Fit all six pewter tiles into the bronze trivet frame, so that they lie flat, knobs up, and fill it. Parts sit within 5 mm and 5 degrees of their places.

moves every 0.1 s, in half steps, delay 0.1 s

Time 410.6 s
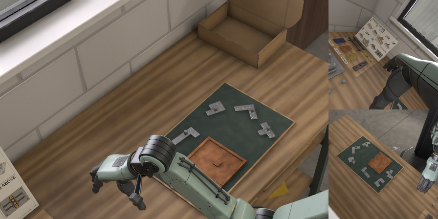C548 R453800445500600500412500547115t519487648i527625649m505626650r484626645e545796412

hold
B503500496
B510500485
B520499471
R497504508 B528499459
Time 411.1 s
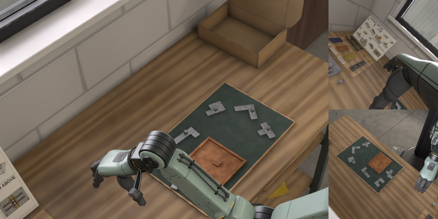C548 R452799454500600501414499551115t519487648i527625649m505626650r484626645e542796417

B534499452
B537498447
B537498445
B533498451
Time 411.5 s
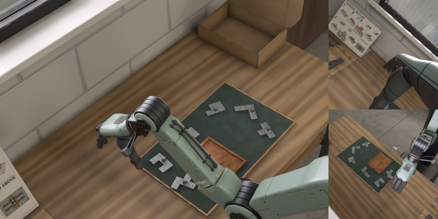C548 R452800490500600500423500564115t519487648i527625649m505626650r484626645e536796438

B528499460
B520499472
B510500485
R501496492
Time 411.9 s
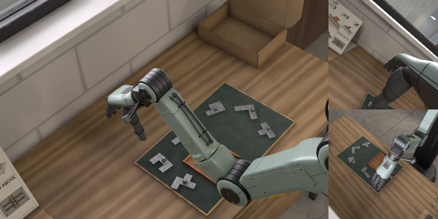C548 R455800509500600500429500571115t519487648i527625649m505626650r484626645e534796449

hold
hold
hold
hold
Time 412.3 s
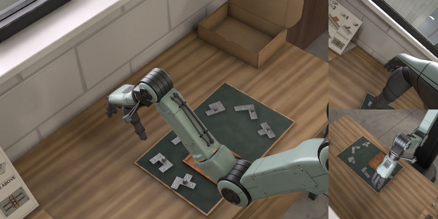C548 R456799508500600500429500571115t519487648i527625649m505626650r484626645e533796449

hold
hold
hold
R500494500
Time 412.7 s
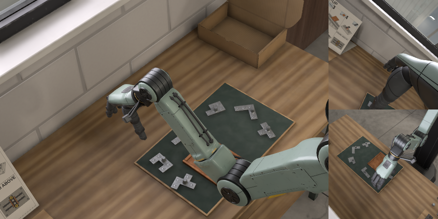C548 R455799508500600500429500571115t519487648i527625649m505626650r484626645e533796449

R499482502e500482500
R499464502e500464500
R500452500e499456502
R501452498e497458501
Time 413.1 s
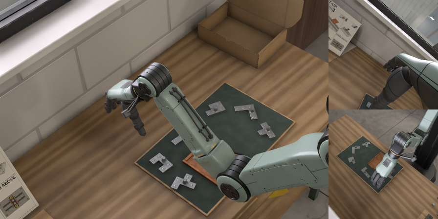C548 R455794509500600500429500571115t519487648i527625649m505626650r484626645e533791450

R501458498e500460500
R500472500e505464498
R499488502e506480496
R500498500
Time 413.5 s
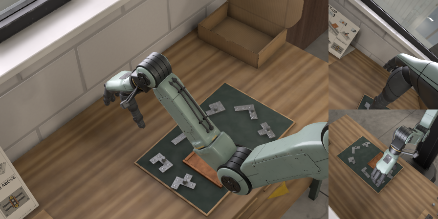C548 R455786508500600500429500571115t519487648i527625649m505626650r484626645e533782449

hold
hold
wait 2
Ri499500500m500492500r500498500
Ri496500500m500469494r500477500
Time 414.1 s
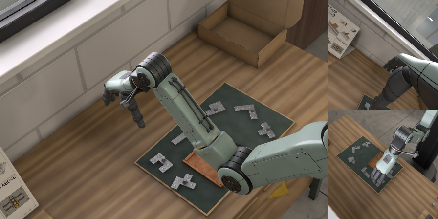C548 R455786508500600500429500571115t519487648i527625649m505626650r484626645e533782449

Ri494500499m501441472r501439484
Ri494500499m502441447r502429448
Rm502466455r502455439
Rm501489476r502487457
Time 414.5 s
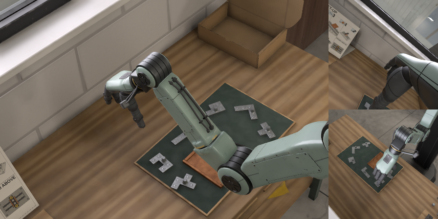C548 R455786508500600500429500571088t519487647i521625648m506563619r485561623e533782449

Rm501497492r501499487
Rm501499494r500500495
hold
Rt500501500i500496501
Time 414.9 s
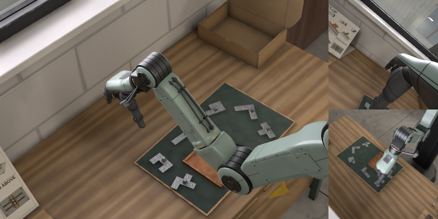C548 R455786508500600500429500571083t520487647i520625648m508552592r486548582e533782449

R508500503496506505500t500504501i500489502
R516500508490516511500t500507501i500487501
R529506513482526521500t500509501i500488501
R541514517477536530500t500510500i500490500
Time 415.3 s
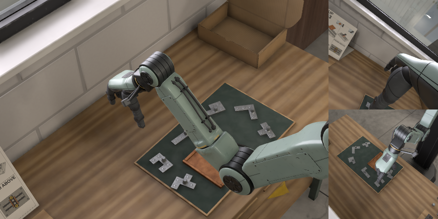C548 R457786509496600497433500575073t520491648i520614650m508552590r486548580e535783450

R545526518480542533500t500510500i500490500
R543538515485544531500t500510500i500489500
R540552512488542528500t500510500i500490500
R538564512492538523500t500511500i500490500
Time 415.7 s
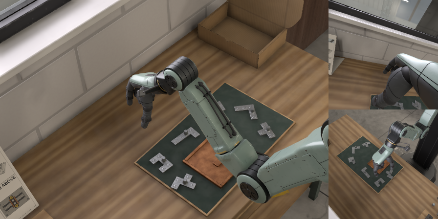C548 R465791512470594487459500591053t520504649i520600650m508552590r486548580e548790446

R535576510495536520500t500511500i500490500
R533586510496534516500t500511500i500489500
R530594506500532513500t500510500i501489500
R528598506500530511500t499510500i500493500
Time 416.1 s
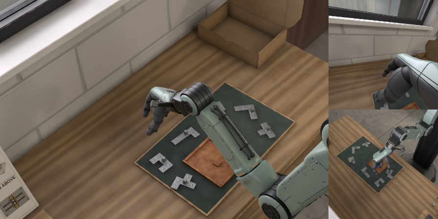C548 R473810515451587494489500599030t520520649i520585650m508552590r486548580e563798431

R524602504501528509500t500510500i500495500
R520602505502524505500t500510500i500496500
R514590503501518503500t501504499i501493499m500500499
R508572501499512502500t500500499i500499500
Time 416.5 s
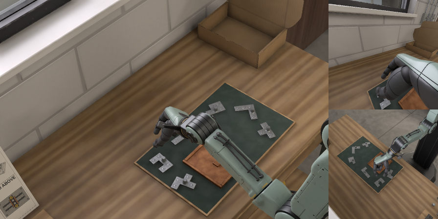C548 R477829517446584504507500600016t520531649i520579650m508552590r486548580e569800424

R506554500502508501500t500501500i500501500
R506546500502506501500t500506499i501495499
R504534501500504500500t500499500i500501500
R502524501t500500501
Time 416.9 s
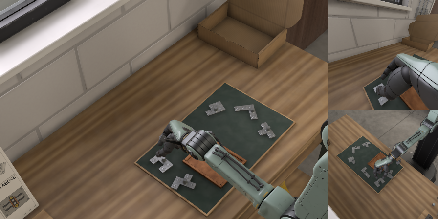C548 R479842517446584508514500599011t520534648i521575650m508552589r486548580e571801422

R500512500t500503500i500498500
R500506500t500499500i500501500
Rt500501500
Rm500500501
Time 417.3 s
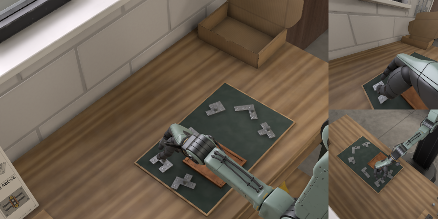C548 R479846517446584508515500599009t520535648i521574650m508552589r486548580e571801422

hold
hold
R506518506
R511538510
R511546510
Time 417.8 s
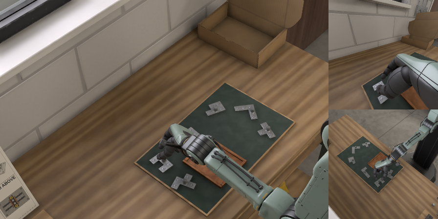C548 R480848518446584508515500599010t520535649i521577650m508552590r486548580e571801422

R506544506
R504534501
R502522501
R500512500
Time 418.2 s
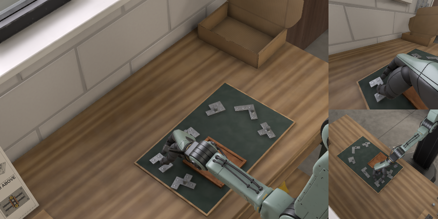C548 R481857519446584508514500599010t520535649i521577650m508552590r486548580e571801423

hold
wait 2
Rt499500500
hold
Rt499499500
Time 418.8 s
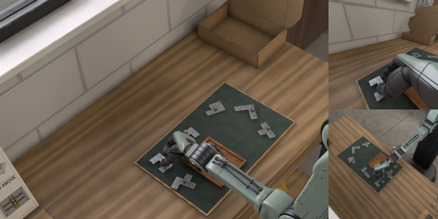C548 R481858519446584508515500599010t520536648i521577650m508552590r486548580e571801423

hold
Rt499501500
Rt499504500i500497500
R501502498
Rt499505500i500497500
Rt499504500i500497500
Rt499504500i500497501
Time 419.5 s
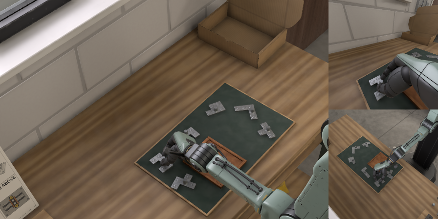C548 R481858519446584508515500599005t521539649i521574650m508552590r486548580e571801423

Rt498505500i500496501
Rt499505500i500501500
Rt499505498i501494498m500500499
Rt500510496i502488496m500500496r500500497
R499500502t500514494i503483494
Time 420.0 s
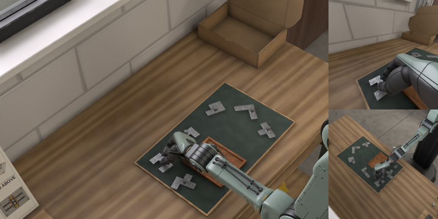C548 R481858519446584508515500599000t521543649i521572651m508552590r486548580e571801423

R501492503t500509497i502489497m500500496r500500496
R504480501t500506498i501494498m500500496r500500496
R509466503m500500496
R521458506m500500496r500501497
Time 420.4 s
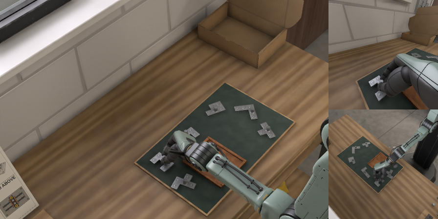C548 R482856519446584508515500599000t520542648i522571650m508553584r486548574e572801422

R543460511500498500500t501507498i501493498m500500496r500501497
R566470517500496500500t501509498i501492498m500500496r500501497
R585484524500496500500t502510497i502490497m500500496r500501497
R594496527500494500500t502512496i502488496m500501497r500501497
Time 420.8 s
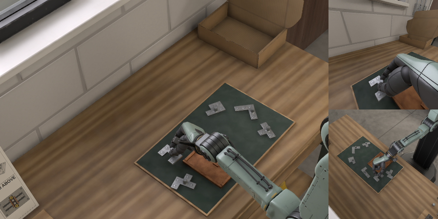C548 R491849522446584507513500599000t520542648i521571650m508553579r486549571e575801420

R596500528500494500500t502513496i502487495r500501498
R597500526500496500500t502514496i502485495r500502499
R591504524500496500500i502486495
R579506522500496500500
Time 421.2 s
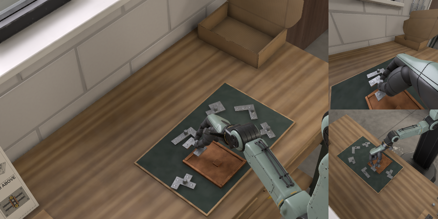C548 R512848528445584505509500600000t520543648i522570650m508554576r486551568e580802416

R554510515
R529514508
R510510501
R502502501
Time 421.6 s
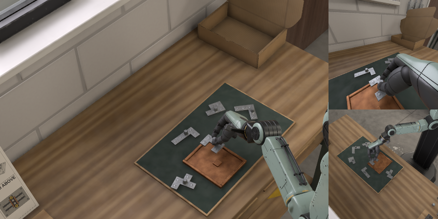C548 R525850531445583503507501600000t520543648i521571650m508554576r486552568e581802416

hold
hold
hold
R500510500499498502500
